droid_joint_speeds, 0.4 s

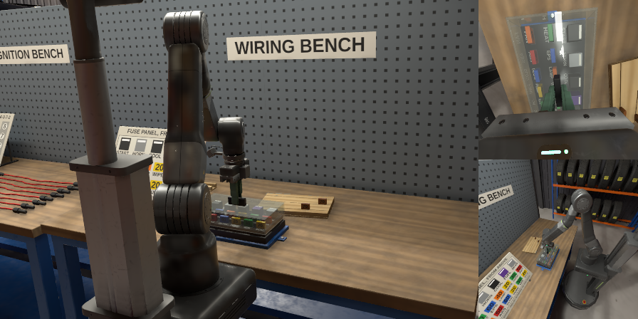R joints -21 32 104 0 43 111, 459 83 112, 1 0 -100, 100 0 1, 11. Torso joints 541. Base. Camera -820 -650 659, 84 47 -27, 47 -88 -6

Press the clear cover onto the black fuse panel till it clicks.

[0.00, 0.09, 0.02, 0.00, -0.11, 0.00, 1.00, 0.000, 0.000, 0.000, 0.000]
